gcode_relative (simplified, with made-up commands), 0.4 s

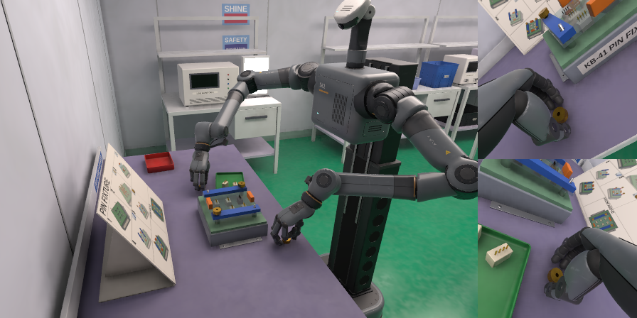R 592 -156 871, -1 -1 -100, 56 83 -1, 35, tips 16 21 123, 26 72 124, 6 72 125, -13 40 65. L 432 258 871, 1 0 -100, -100 6 -1, 35, tips 17 -21 123, 26 -72 125, 6 -73 125, -13 -40 66. Camera 862 952 1521, -32 -84 -43, -93 36 0

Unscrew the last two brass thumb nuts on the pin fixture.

T1 G91 G1 X-4.3 Y7.3 Z19.0 A0.0 B0.0 C-1.8 S40.4
T1 M100 (thumb) 1.0 -3.1 0.0
T1 M100 (index) 0.3 2.4 0.2
T1 M100 (middle) 0.0 2.9 0.0
T2 G91 G1 X4.7 Y-3.3 Z19.9 A0.0 B0.0 C-0.5 S40.2
T2 M100 (thumb) -0.1 3.2 0.0
T2 M100 (index) -0.4 -3.2 0.6
T2 M100 (middle) 0.0 -2.1 0.0
